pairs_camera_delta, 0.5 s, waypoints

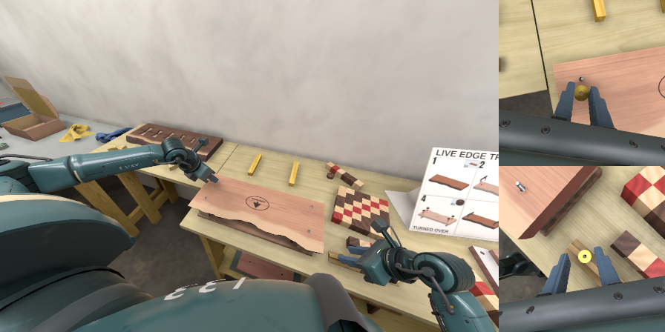R 293 264 493, -30 33 89, 84 -36 42, 37. L -143 45 644, 32 42 85, 73 46 -50, 22. Base. Camera 575, 0 -75 -66

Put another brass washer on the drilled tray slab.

R: position x=-2 y=+17 z=+23 | L: position x=-2 y=+0 z=+1 rotation rx=+0.0 ry=+0.1 rz=-0.5 grip=-2 | base forward=+0 left=+0 turn_left=+0.0
